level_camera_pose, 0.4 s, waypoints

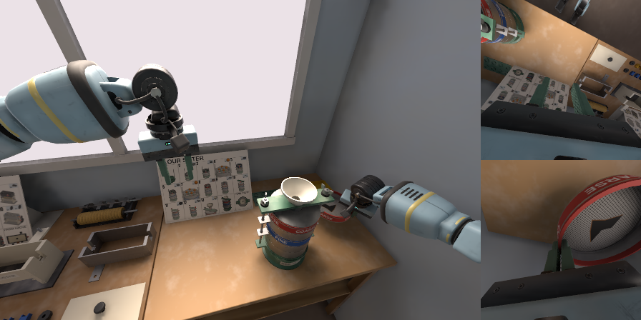R 464 590 451, 23 94 25, -72 -1 69, 4. L -152 275 320, -1 100 -1, -93 -1 -37, 42. Base. Camera 697, 0 57 82, 100 0 0
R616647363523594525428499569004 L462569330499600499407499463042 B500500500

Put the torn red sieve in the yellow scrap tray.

R613643373526594523436498577000
